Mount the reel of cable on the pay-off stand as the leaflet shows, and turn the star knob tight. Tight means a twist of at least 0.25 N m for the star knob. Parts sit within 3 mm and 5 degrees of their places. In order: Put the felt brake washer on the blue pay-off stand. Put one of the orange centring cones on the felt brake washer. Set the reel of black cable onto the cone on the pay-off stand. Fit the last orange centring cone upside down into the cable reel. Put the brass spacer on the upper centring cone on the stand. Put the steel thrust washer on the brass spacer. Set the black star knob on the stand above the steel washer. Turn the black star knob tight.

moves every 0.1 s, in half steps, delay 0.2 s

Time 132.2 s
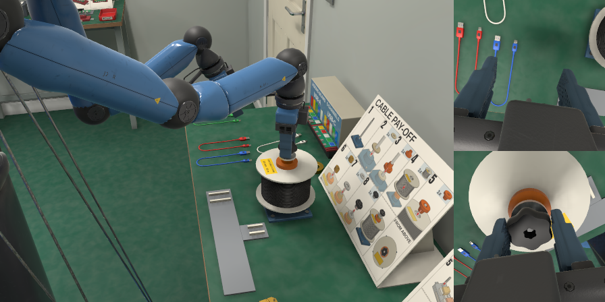C533 R534661498500600500453500412047e472598447 L502655547541591506514500401070e410631513

R500496500500604500500
R500496500500602500500
R500496500500588500500
R498496500500570500500
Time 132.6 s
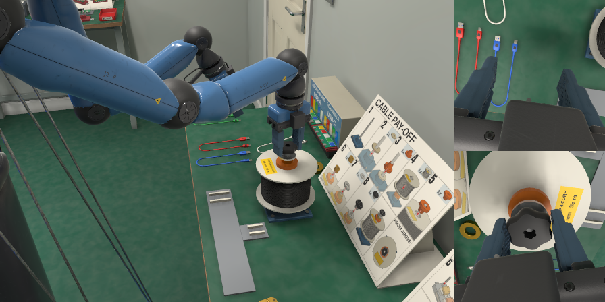C533 R533661498500600500404500472047e472598447 L502655547541591506514500401070e410631513

R498496500500554500500
R498496500500540500500
R498496500500522500500
hold
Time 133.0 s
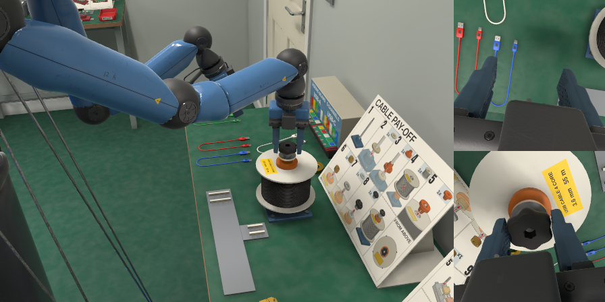C533 R533661498500600500402500521047e472598447 L502655547541591506514500401070e410631513

hold
R498496500500500500515
hold
hold
